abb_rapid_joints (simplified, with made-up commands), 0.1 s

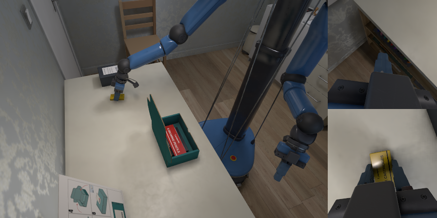R joints 22 38 35 -6 -53 18, 643 -467 18, 27 -21 -94, -61 -80 0, 42. L joints 31 -10 115 10 -69 -15, 460 403 129, 59 16 -79, 28 -96 1, 0. Torso joints 759. Base. Camera 989 362 825, -45 -51 -73, -76 65 1
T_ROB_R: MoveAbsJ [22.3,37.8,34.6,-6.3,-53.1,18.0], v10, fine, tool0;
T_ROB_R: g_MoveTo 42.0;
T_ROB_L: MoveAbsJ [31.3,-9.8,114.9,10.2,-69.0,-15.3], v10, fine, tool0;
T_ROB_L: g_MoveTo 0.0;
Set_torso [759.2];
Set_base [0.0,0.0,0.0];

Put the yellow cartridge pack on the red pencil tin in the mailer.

T_ROB_R: MoveAbsJ [22.2,34.0,45.9,-5.5,-60.5,16.0], v500, fine, tool0;
T_ROB_R: g_MoveTo 32.0;
T_ROB_L: MoveAbsJ [31.3,-9.8,115.0,10.2,-69.0,-15.4], v10, fine, tool0;
T_ROB_L: g_MoveTo 0.1;
Set_base [0.0,-0.1,0.0];
